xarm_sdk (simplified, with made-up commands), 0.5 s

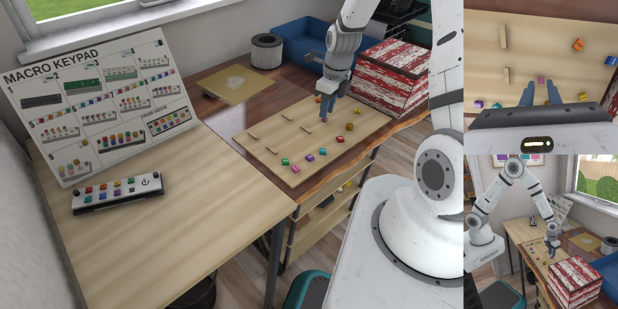R 323 -394 46, 0 -1 -100, -24 -97 1, 26. Base. Camera 202 366 577, 37 -61 -70, -87 -49 -4
arm.set_servo_cartesian([322.7, -394.4, 46.0, 179.6, -0.3, -13.6])
arm.set_gripper_position(197)
base.move(0.0, 0.0, 0.0)

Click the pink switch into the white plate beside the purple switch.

arm.set_servo_cartesian([322.4, -395.5, 37.6, 179.5, -0.3, -12.7])
base.move(0.1, 0.0, 0.0)
